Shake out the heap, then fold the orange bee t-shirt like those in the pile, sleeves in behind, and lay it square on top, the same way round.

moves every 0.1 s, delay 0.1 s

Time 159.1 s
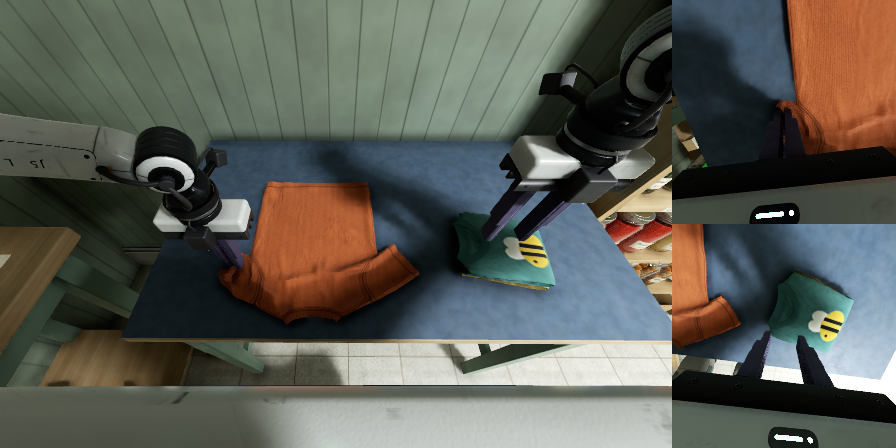C554 R567589313500600500600500500044e627523268 L448618314499600500600501500004e386520286 E500554

L502502500
hold
L500503500
hold
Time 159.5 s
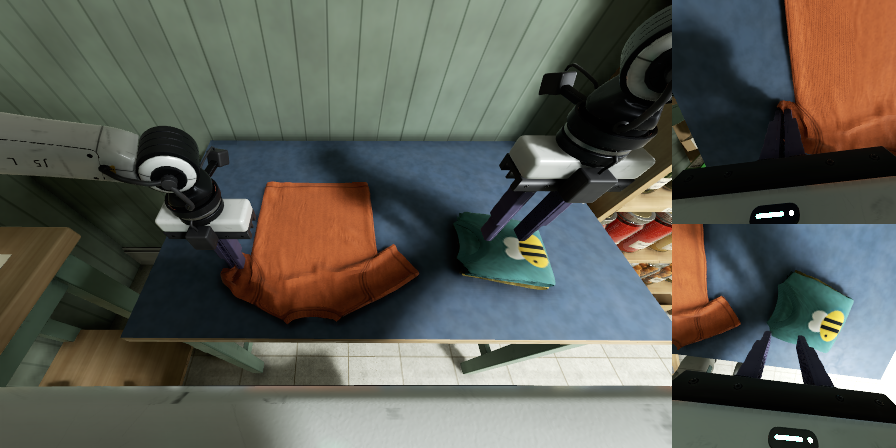C554 R567589313500600500600500500044e627523268 L449618314499600500600501500003e386520287 E500554

hold
hold
L500502500
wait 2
L501493500
L502487500500501499500
L503484500
L503485500
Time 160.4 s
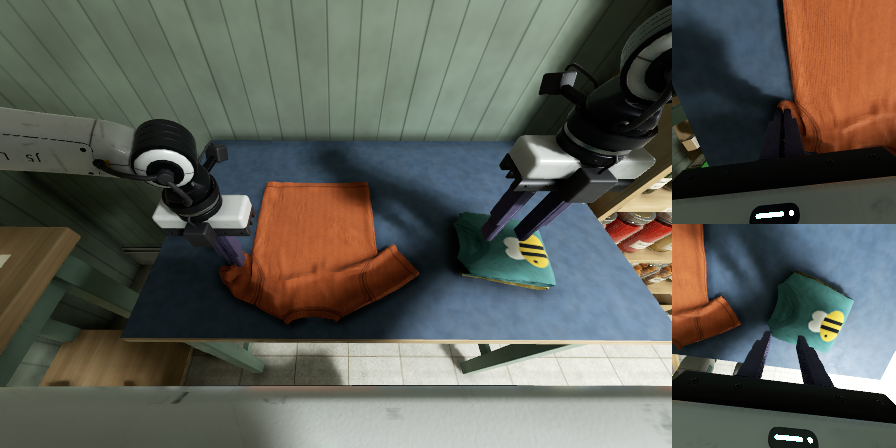C554 R567589313500600500600500500044e627523267 L449615314500600500600500499003e386518286 E500554

L505485501
L506486500
L507487500
L508488501
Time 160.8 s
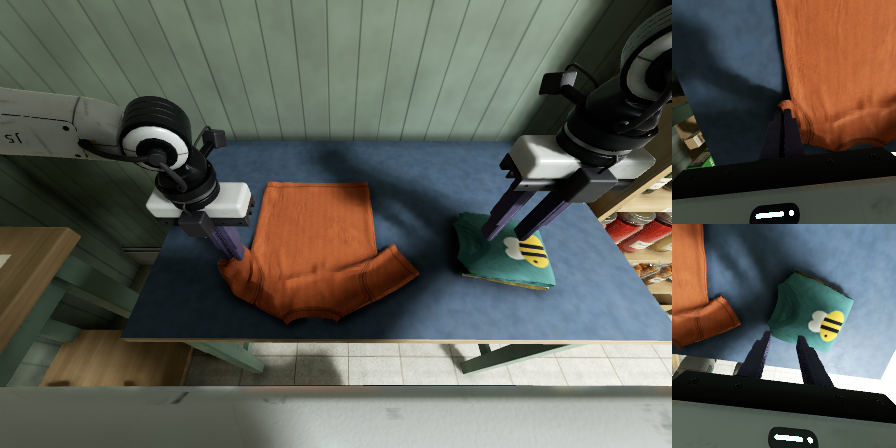C554 R567589313500600500600500500044e627523267 L451609314500600500600500499003e386516286 E500554

L509488501
L510489500
L511490500
L512491500
